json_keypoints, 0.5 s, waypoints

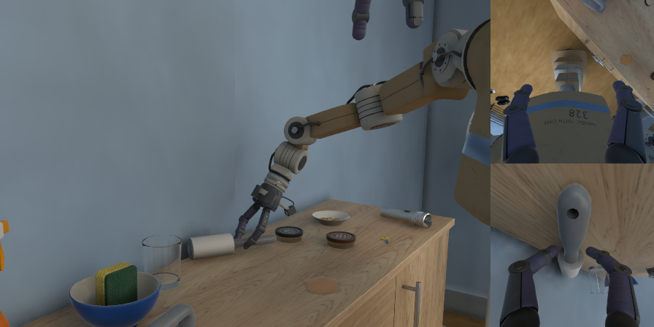R 351 -651 32, 54 19 -82, -24 97 7, 44, tips 0 -31 146, 0 30 146. L 279 -53 480, 0 0 -100, 0 -100 0, 126, tips 0 75 146, 0 -74 147. Camera 525 510 415, -15 -98 -16, -99 15 0
{"right": {"points": [286.3, -673.2, 130.7, 358.7, -681.7, 30.1, 343.5, -619.6, 34.4], "thumb": [0.0, -30.8, 146.2], "index": [0.0, 29.9, 146.4]}, "left": {"points": [279.0, -53.1, 600.4, 278.7, -125.9, 480.3, 278.9, 20.2, 480.6], "thumb": [0.0, 74.6, 146.0], "index": [0.0, -74.1, 146.5]}}

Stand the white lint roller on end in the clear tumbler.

{"right": {"points": [286.6, -673.9, 127.0, 359.7, -682.4, 26.9, 344.6, -620.0, 31.3], "thumb": [0.0, -30.6, 146.5], "index": [0.0, 29.6, 147.0]}, "left": {"points": [279.0, -52.9, 600.4, 278.8, -125.8, 480.3, 279.0, 20.3, 480.5]}}
